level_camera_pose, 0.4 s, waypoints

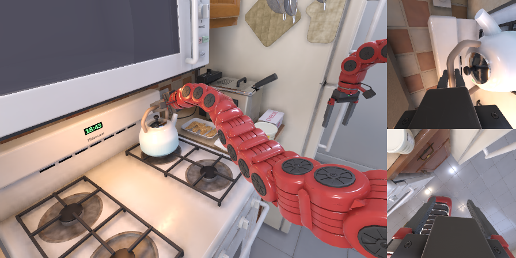R 566 405 730, 0 100 0, 99 0 15, 80. L -173 344 788, -73 42 54, 34 91 -25, 16. Camera 1483, -1 50 87, 100 2 0
R642601433500600500599500515080 L457586447427542554534591475016

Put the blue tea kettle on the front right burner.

L460580444426541554533591476008
